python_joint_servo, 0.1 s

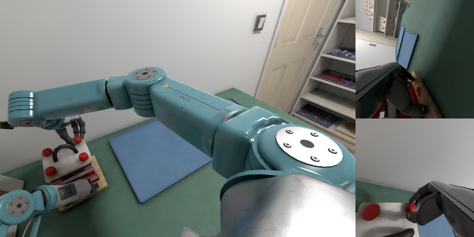R joints 95 25 -95 67 54 -93 105, 642 -259 146, 1 0 -100, 47 -88 1, 20, tips 15 29 124, 24 65 125, 6 64 125. L joints 72 -6 -85 51 91 -37 -81, 540 -167 23, 46 -22 -86, 40 92 -2, 47, tips 10 -5 123, 13 -89 125, 6 -43 73. Torso joints 290. Base. Head -59 37. Camera 119 -73 559, 41 -68 -60, -86 -52 0
right.servo_j([1.660, 0.430, -1.652, 1.168, 0.939, -1.625, 1.837])
right.gripper.move(0.020)
right.move_thumb(0.015, 0.029, 0.124)
right.move_index(0.024, 0.065, 0.125)
right.move_middle(0.006, 0.064, 0.125)
left.servo_j([1.251, -0.103, -1.480, 0.886, 1.596, -0.653, -1.416])
left.gripper.move(0.047)
left.move_thumb(0.010, -0.005, 0.123)
left.move_index(0.013, -0.089, 0.125)
left.move_middle(0.006, -0.043, 0.073)
torso.move(0.290)
base.move(0.000, 0.000, 0.000)
head.move(-1.028, 0.649)

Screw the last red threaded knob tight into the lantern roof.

right.servo_j([1.669, 0.610, -1.670, 1.391, 0.914, -1.352, 1.498])
right.gripper.move(0.024)
right.move_thumb(0.015, 0.028, 0.124)
right.move_index(0.024, 0.067, 0.125)
right.move_middle(0.006, 0.066, 0.125)
left.servo_j([1.237, -0.116, -1.479, 0.850, 1.606, -0.662, -1.445])
left.gripper.move(0.045)
left.move_thumb(0.016, -0.005, 0.124)
left.move_index(0.015, -0.087, 0.126)
left.move_middle(0.006, -0.043, 0.072)
torso.move(0.291)
head.move(-1.025, 0.649)
